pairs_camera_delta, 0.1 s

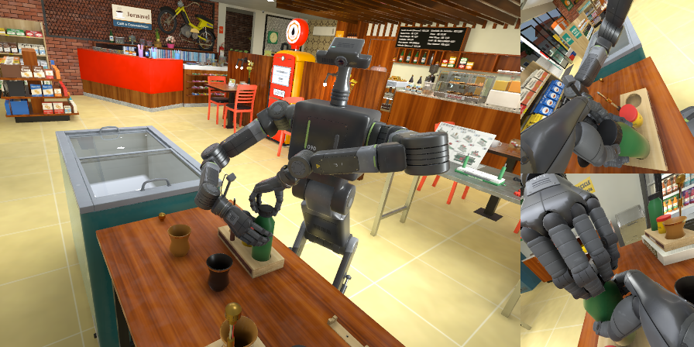R 13 189 1015, 76 43 49, 34 38 -86, 58, tips 15 12 125, 21 84 125, 3 87 125, -13 85 122, -28 81 109. L 20 116 986, -10 91 40, 84 29 -45, 42, tips 16 -17 124, 21 -73 126, 4 -75 125, -13 -67 122, -27 -69 110. Base. Camera 703, 10 -92 -38

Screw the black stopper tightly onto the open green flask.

R: position x=+0 y=+0 z=+0 rotation rx=+0.1 ry=-0.1 rz=+0.0 grip=-15 thumb thumb_x=+1 thumb_y=+36 thumb_z=-9 index index_x=-1 index_y=-20 index_z=-2 middle middle_x=+1 middle_y=-12 middle_z=-2 ring ring_x=+1 ring_y=-5 ring_z=-1 little little_x=+0 little_y=+0 little_z=+0 | L: position x=+2 y=+2 z=-1 rotation rx=-0.9 ry=+13.2 rz=+5.3 grip=-15 thumb thumb_x=+0 thumb_y=-25 thumb_z=-5 index index_x=-1 index_y=+17 index_z=-4 middle middle_x=+1 middle_y=+11 middle_z=-3 ring ring_x=+0 ring_y=+0 ring_z=+0 little little_x=+0 little_y=+0 little_z=+0 | base forward=+0 left=+0 turn_left=+0.0
